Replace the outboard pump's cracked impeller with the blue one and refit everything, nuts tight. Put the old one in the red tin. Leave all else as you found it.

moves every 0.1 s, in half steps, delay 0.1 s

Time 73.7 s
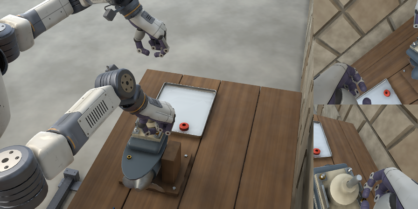C538 R496697472499600500594501534000t517536607i522555609m507545563r490543556l478542551e432648390 L492679538500600500405500530005t517468606i518439608m506457575r490460566l479461560e428664610

R500490500
R500488500
R500484500
R498484498
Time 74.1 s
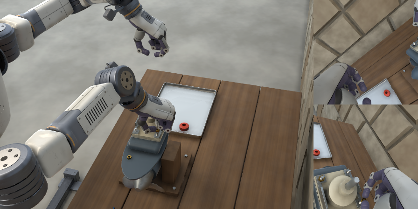C538 R496694472499600500594501534000t517536607i522555609m507545563r490543556l478542551e432647390 L492679538500600500405500530005t517468606i518439608m506457575r490460566l479461560e428664610

R495490490500508500500
R493496482500516500500t503510495m500500499
R490500473500524500500
R487500465500530500500
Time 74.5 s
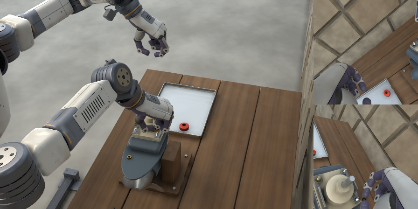C538 R494693468499600500597501524000t518536607i522555609m507545563r490543556l478542551e431645389 L492679538500600500405500530005t517468606i518439608m506457575r490460566l479461560e428664610

R485502463500534500500
R485506463500534500500
R488512467500534500500
R488520473500536500500
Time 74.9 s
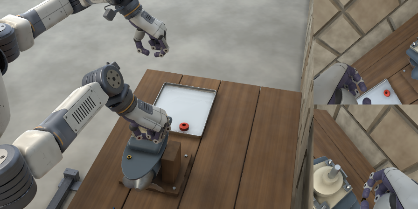C538 R491694461500600501600500501000t518536607i522555609m507545562r490543556l478542551e429644386 L492679538500600500405500530005t517468606i518439608m506457575r490460566l479461560e428664610

R488528479500534500500
R491532483498532500500
R493528486498526500500
R495524490500520500500
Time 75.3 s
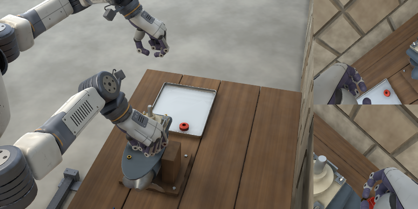C538 R489700456500600500597500474000t518536607i522555609m507545562r490543556l478542551e429645387 L492679538500600500405500530005t517468606i518439608m506457575r490460566l479461560e428664610

R498524494
R500526498
R500522500
R500516500
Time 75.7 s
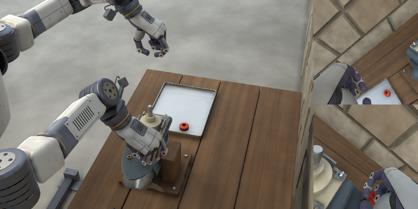C538 R489705455500600501595500470000t518536607i522555609m507545562r490543556l478542551e430647387 L492679538500600500405500530005t517468606i518439608m506457575r490460566l479461560e428664610

R500510500
R500506500
hold
hold
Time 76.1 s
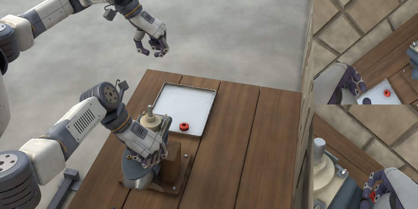C538 R489707455500600500595500470000t518536607i522555609m507545562r490543556l478542551e430648387 L492679538500600500405500530005t517468606i518439608m506457575r490460566l479461560e428664610

Rt504510495i499490494
hold
hold
Rt501506497i499494496
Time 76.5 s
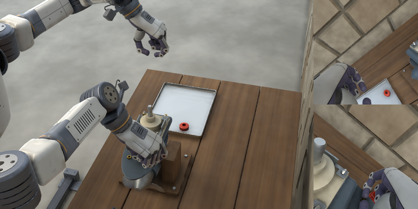C538 R489707455500600500595500470000t520535607i522555609m507545562r490543556l478542551e430648387 L492679538500600500405500530005t517468606i518439608m506457575r490460566l479461560e428664610

Rt499500500i499500500
Rt498498500i500502500
Rt499495501i501505500
Rt499496500i500507500m500500501r500500501l500500501
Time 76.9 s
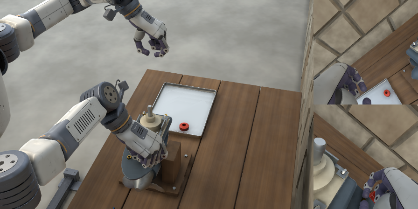C538 R489707455500600500595500470002t518534607i522557609m507545562r490543556l478542551e430648387 L492679538500600500405500530005t517468606i518439608m506457575r490460566l479461560e428664610

Rt499499500i498505500m500499505r500500503l500498503
Rt499501499i497502499m500498507r500499503l500499503
Rm500498508r500498506l501498505
Ri498500499m499500506r500499504l500500503
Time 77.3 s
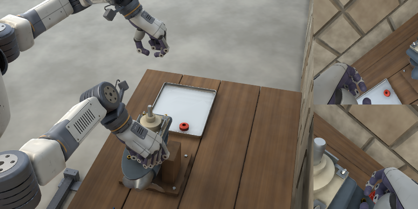C538 R489707455500600500595500470004t518533607i520561608m507543569r490542560l478540555e430648387 L492679538500600500405500530005t517468606i518439608m506457575r490460566l479461560e428664610

Rm499501505r500500504l500500503
R500496500r500500502l500500502
R500488500i499500500r500500502
R500474500r500500502
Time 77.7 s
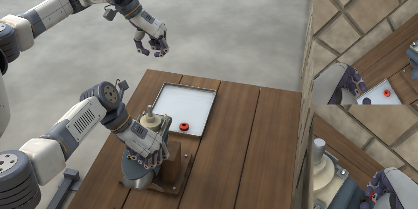C538 R489706455500600500595500470005t517533606i518561608m506544574r490541564l478540558e430648387 L492679538500600500405500530005t517468606i518439608m506457575r490460566l479461560e428664610

R500460500r500500502l500500501
R497452492r500499501 L497502488500498500500
R490452479r500499501e481470485 L496508468500494500500
R477450466l501499501 L492516442500488500500
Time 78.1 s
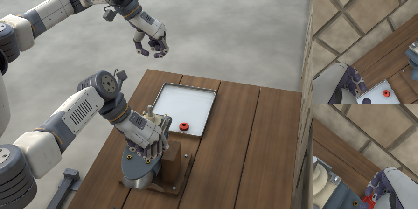C538 R488696454500600500595500470005t517533606i518561608m506544574r490540566l478540559e428642385 L492680535500600500404500528005t517468606i518439608m506457575r490460566l479461560e430664609

R463446457500502502500 L488522419500484500500
R445448458 L485524405500480500500
R429456463 L485524401500478500500e573494427
R423466467 L485526403500480500500
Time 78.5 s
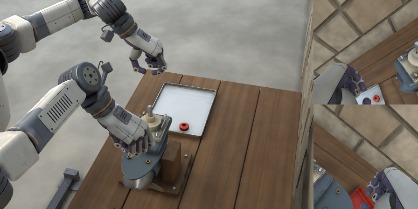C538 R477685445500600500595500469005t517533606i518561608m506544574r490540566l479539560e418637375 L489685515500600500401500514005t517468606i518439608m506457575r490460566l479461560e445663596

R424470469 L485526405500480500500
R432476473 L488524415500482500500
R446480480 L491518432500486500500
R467488488 L493518456500490500500
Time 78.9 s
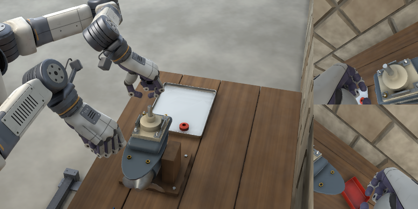C538 R462680438500600501595500469005t517533606i518561608m506544574r490540566l479539560e409635368 L487690497500600500400500501005t517468606i518439608m506457575r490460566l479461560e457664578

R488494497 L497522484
L500520500
L502510502
R500500500
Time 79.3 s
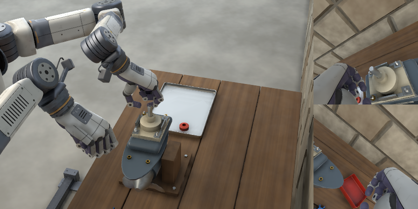C538 R460679438500600500595501469005t517533606i518561608m506544574r490540566l479539560e408634367 L487694495500600500400500499005t517468606i518439608m506457575r490460566l479461560e458665576

hold
hold
hold
L500500502
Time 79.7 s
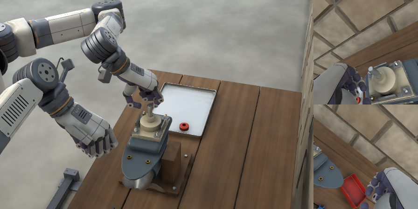C538 R460679438499600500595501469005t517533606i518561608m506544574r490540566l479539560e408634367 L486693495500600500400500499005t517468606i518439608m506457575r490460566l479461560e459665576

hold
L500502500
L500514500
L500526500
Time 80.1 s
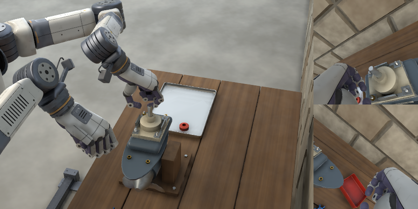C538 R460679438499600500595501469005t517533606i518561608m506544574r490540566l479539560e408634367 L486695495500600500400500499005t517468606i518439608m506457575r490460566l479461560e458666576

L500526500
L498520498e498500506
L487512487e505498490
Re498496500 L478502479
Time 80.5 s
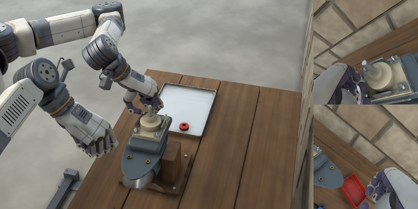C538 R460679438499600500595501469005t517533606i518561608m506544574r490540566l479539560e408635367 L485699494500600500400500499005t517468606i518439608m506457575r490460566l479461560e458667576

L484498495
L493500521
L497502536
L501502542i499505498
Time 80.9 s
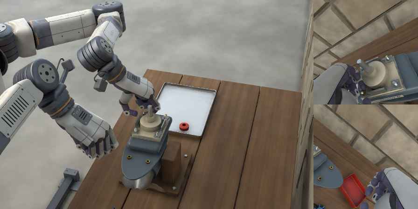C538 R461679437499600501595501469005t517533606i518561608m506544574r490540566l479539560e407634367 L484699495500600500400500500007t517468606i518434609m506457575r490460566l479461560e458667577

L518502531
L537500507
L531500484i500500501
L512500469
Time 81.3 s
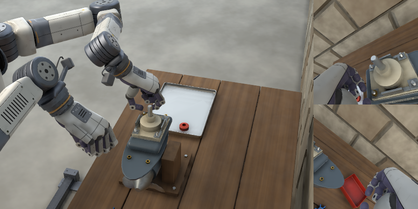C538 R460679438499600500595501469005t517533606i518561608m506544574r490540566l479539560e407634367 L489699498500600500400500499005t517468606i518439607m506457575r490460566l479461560e457667579

L502500468i500499500
L496500466t504499501
L478502471t507500501
L460502479t509500501
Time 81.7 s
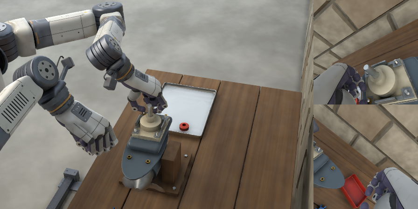C538 R461679439499600500595501469005t517533606i518561608m506544574r490540566l479539560e408634367 L488699494500600500400500499003t508465605i518439607m506457575r490460566l479461560e459667575

L463500493t512502501
L485498519
L499500536t501500500
L505502544t499500500
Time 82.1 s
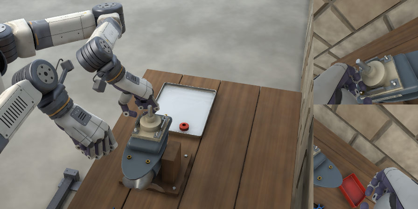C538 R460679436499600501595501469005t517533606i518561608m506544574r490540566l479539560e407634367 L483699493501600499400501501006t519467606i519436608m506457575r490460566l479461560e458668576

L523502542t498500500i498503500
L536502533
L528500498i500502500
L512500469
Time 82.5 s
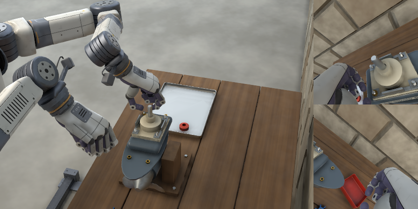C538 R460679439500600500595500470005t517533606i518561608m506544574r490540566l479539560e408634367 L489699499500600500400500499005t517467606i518439608m506457575r490460566l479461560e457668579

L503500460
L495500464e514492473
L476502474
L459502483t512501501
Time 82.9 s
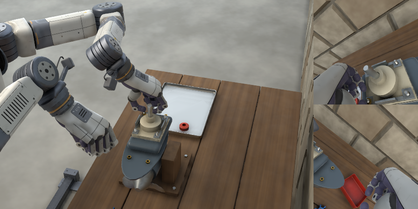C538 R460679439499600500595501470005t517533606i518561608m506544574r490540566l479539560e408634367 L488699495500600500400500498002t508464604i518439608m506457575r490460566l479461560e459667575

L462500505t513503502
L486498535t507502501
L517500539t499500500
L535504518i500504498
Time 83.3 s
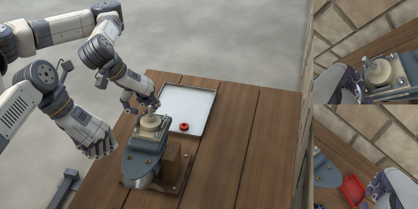C538 R460679437499600501595501469005t517533606i518561608m506544574r490540566l479539560e407634367 L484699497500600500400500499006t520468606i518437609m506457575r490460566l479461560e457668578

L530502478i500501499
L508500449
L479498457
L460500479t507499500
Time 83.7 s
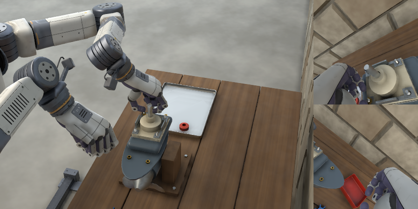C538 R460679439499600500595501469005t517533606i518561608m506544574r490540566l479539560e408634367 L489699494500600501400500499005t507467606i518439607m506457575r490460566l479461560e458668576

L469500510t511500500e491494521
L491500543t503500500
L519502547t501500500i500501500
L539502539t499500500
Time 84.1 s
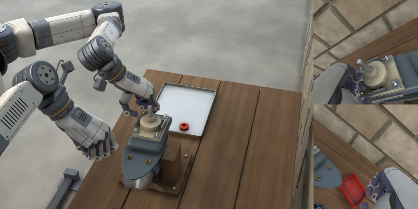C538 R460680436499600501595501469005t517533606i518561608m506544574r490540566l479539560e407634366 L485699494500600501400500501006t519467606i519437608m506457575r490460566l479461560e457668578

L530500504
L509500457
L479500453
L460500475
